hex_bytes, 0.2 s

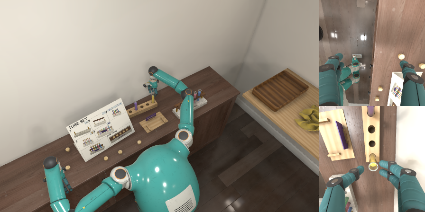R -29 1425 1299, -1 100 0, -51 -1 86, 34, tips 0 -26 145, 12 25 147, -12 25 147. L -545 1406 570, 1 100 1, -57 0 82, 126, tips 0 75 145, 12 -74 147, -12 -74 147. Base. Camera 2382, 1 77 63, 100 -2 0

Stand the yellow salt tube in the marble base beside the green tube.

8048018AA800800800C618008358008007CB8018007CB801800800800800800800000800800800800800800800800800800800800
